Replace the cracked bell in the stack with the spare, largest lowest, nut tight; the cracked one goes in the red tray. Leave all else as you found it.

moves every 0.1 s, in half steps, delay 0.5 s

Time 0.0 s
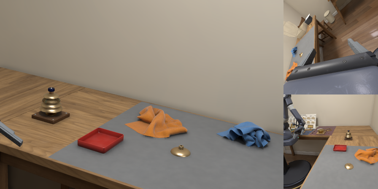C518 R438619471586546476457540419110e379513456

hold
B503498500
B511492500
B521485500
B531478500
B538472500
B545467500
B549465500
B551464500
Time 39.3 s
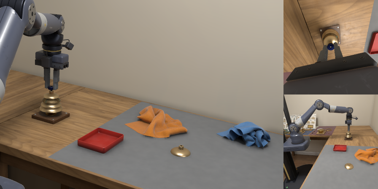C518 R433624622500600500595500468023e425545540

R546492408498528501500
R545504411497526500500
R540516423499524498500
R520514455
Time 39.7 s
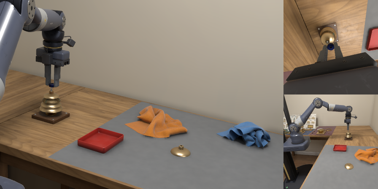C518 R435619617500600501593500463024e425540536

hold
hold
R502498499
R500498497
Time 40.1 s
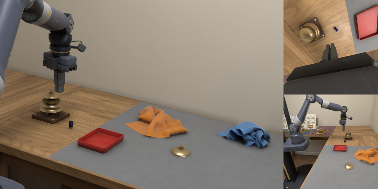C518 R445619598500600500584500445000e429528523

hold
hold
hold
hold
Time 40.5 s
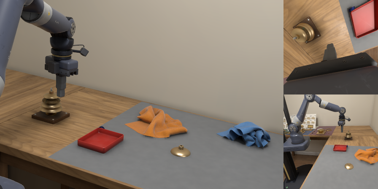C518 R446621595500600500582500442000e430525520

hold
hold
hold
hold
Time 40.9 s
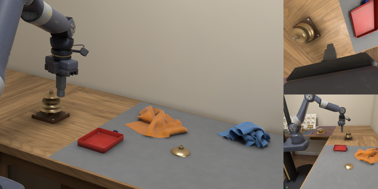C518 R446621595500600500582500442000e430525520

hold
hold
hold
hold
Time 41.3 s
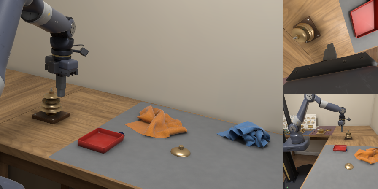C518 R446621595500600500582500442000e430525520

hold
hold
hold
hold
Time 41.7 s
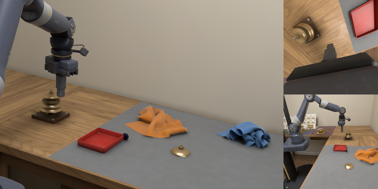C518 R446621595500600500582500442000e430525520

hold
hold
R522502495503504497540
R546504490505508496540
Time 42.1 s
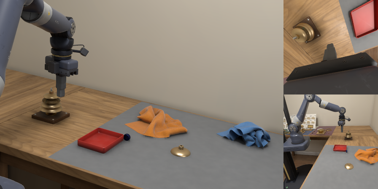C518 R446621595500600500582500442000e430525520

R571506485507514496540
R588510481509518492535
R602512478509518492500
R602512478509518492500
R597516479508518491500
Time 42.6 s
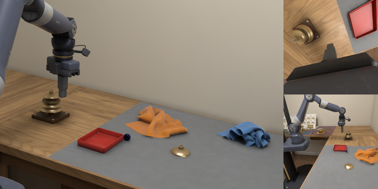C518 R450621594501600501581500441003e430525520

R596520481507518489500
R590526480508518491500
R584532482508516491500
R577542483505514491500
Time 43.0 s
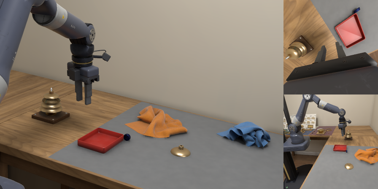C518 R469624591506600507573501431039e437525517

R568544485505512491500
R552538488505510493500
R532524492503506497500
R519512495502504499500
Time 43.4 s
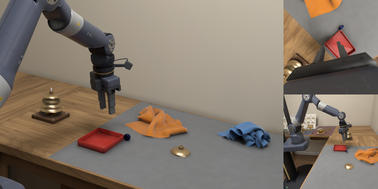C518 R490629587514598511562500422043e445527517

R510506497500502497500
hold
hold
R499498498
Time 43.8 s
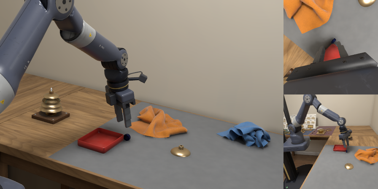C518 R503638585519597513556500417043e452532519

hold
hold
hold
hold
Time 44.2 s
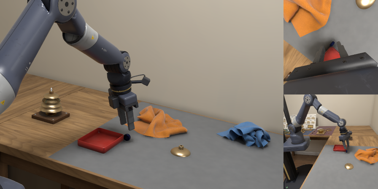C518 R505639584521597513555500416043e454533519

R499500498
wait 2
R499498498
hold
R499498498500502500500
R500500497501508502500
R502500499500514503500
R503502497497524505500
R502502499495530507500
R502504499496534508500
R503502497498534507500
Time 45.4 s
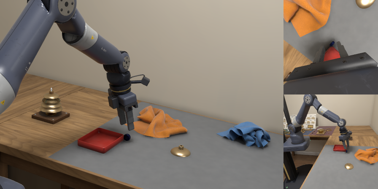C518 R505639584521597513554500416043e454533519

R503502497498534507500
R502504499499534508500
R502504499499534508500
R502502499499536508500
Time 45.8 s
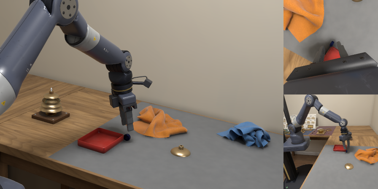C518 R505640584519598507537500407043e455535521

R502502499499534508500
R503502497502534509500
R502504499502534509500
R503504500502534509500
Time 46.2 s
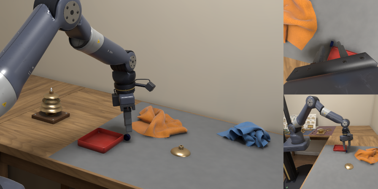C518 R506641584514599502511500401043e457538523

R501502502502534509500
R501502502502532506500
R500506500502524506500
R500510497503514503500
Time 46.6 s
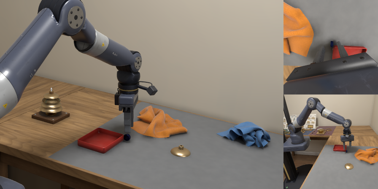C518 R507642584507600499484500401043e459541524

R502508499501508502500
hold
hold
hold
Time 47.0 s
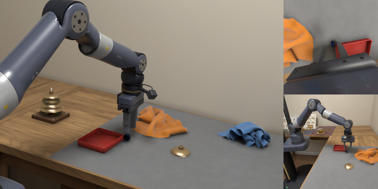C518 R507643585501600499461500408043e461544525

R500508500
R503518500
R503518503
R505510506
R505502509
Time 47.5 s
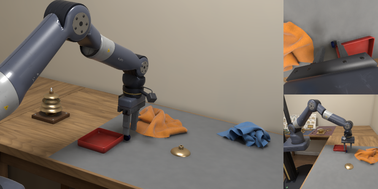C518 R507644585500600500456500410043e462545525

R503498510
R503496510
R505494509
R506490511
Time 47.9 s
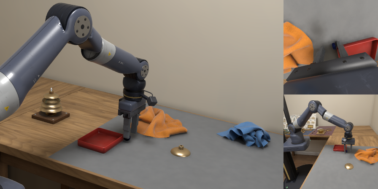C518 R508648586500600500456500410043e463547526

R505486509
R502482506
R501480504
R501486502
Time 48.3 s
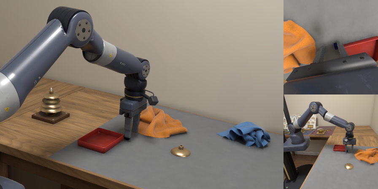C518 R509648588500600500457500410043e464550528

hold
hold
R499498498
hold
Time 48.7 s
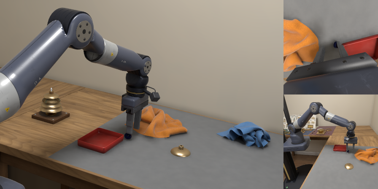C518 R510645590500600500456500410043e464550528

hold
R494476499499498498497
R488450502500494497500
R481422505499490496500
R475408508498486494500
R462410513496478493500
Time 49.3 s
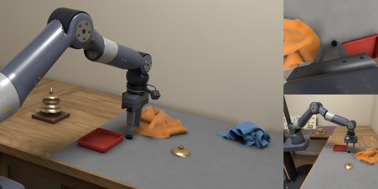C518 R510644590500600500456500410043e464550528

R447426518497472490500
R438446523496468485500
R437466524496466485500
R437482524497466487500
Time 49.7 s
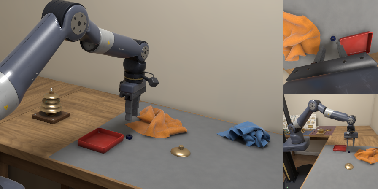C518 R507631592502600499462500408040e461545527

R439490524499466486500
R439494524501466486500
R437498524501466486500
R435498525501466486500
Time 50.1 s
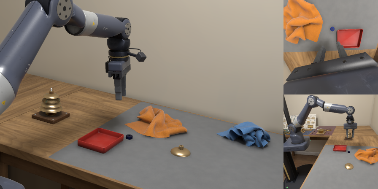C518 R495617596512599498483500402040e451537525

R436498527503466485500
R436496527504466486500
R436496527505466488500
R438496528507466486500
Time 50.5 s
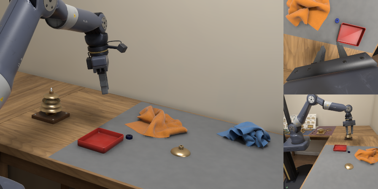C518 R482615602522597502508500400040e441532525

R438498528507464486500
R436498527508466488500
R436496527508466488500
R435496528510466490500
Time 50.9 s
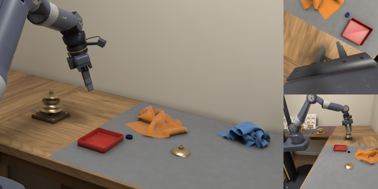C518 R468615608531594511534500406040e432529524

R433498529510466490500
R435502528511466491500
R435508528511466491500
R453526521509474492500
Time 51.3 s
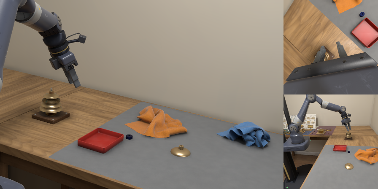C518 R454615614536590525557500418040e425527523

R472546510506484498500
R487544503503494500500
R497532500
R502518499
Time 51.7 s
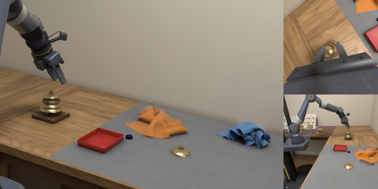C518 R439615621534585541576500436040e419525522

R503508497
R502502496
R500500497
R502500499
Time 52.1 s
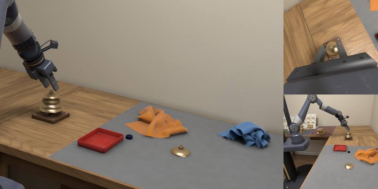C518 R433624623532582547583500444040e416528525

hold
hold
hold
hold
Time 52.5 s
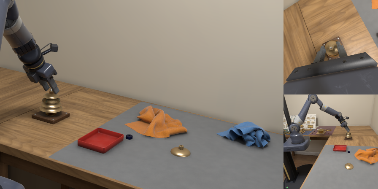C518 R433626623532582547582500443040e416529526

hold
hold
hold
R502498496500500500461
hold
R502498499
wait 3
